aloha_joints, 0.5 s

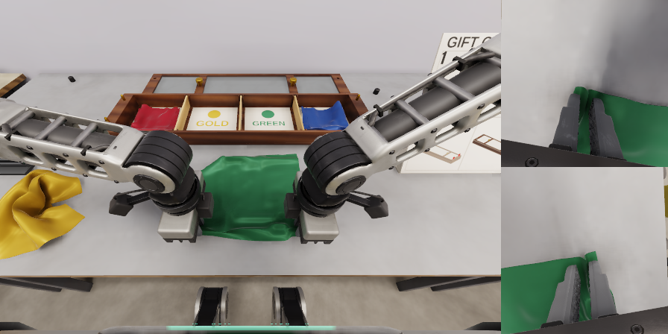R joints 110 27 -128 136 82 -58 16, 266 -103 13, 0 0 -100, -100 1 0, 11. L joints 84 39 -102 136 75 -83 8, 267 110 13, 0 0 -100, 100 -1 0, 12. Torso joints 322. Base. Head 0 52. Camera 114 0 408, 61 0 -79, 0 -100 0
[1.461, 0.677, -1.785, 2.375, 1.306, -1.444, 0.145, 0.11, 1.922, 0.467, -2.230, 2.373, 1.433, -1.004, 0.279, 0.10, 0.322, 0.000, 0.000, 0.000, 0.000, 0.909]

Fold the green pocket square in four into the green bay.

[1.458, 0.677, -1.787, 2.372, 1.300, -1.441, 0.142, 0.01, 1.916, 0.469, -2.237, 2.374, 1.421, -1.000, 0.282, 0.04, 0.322, 0.000, 0.000, 0.000, 0.000, 0.909]
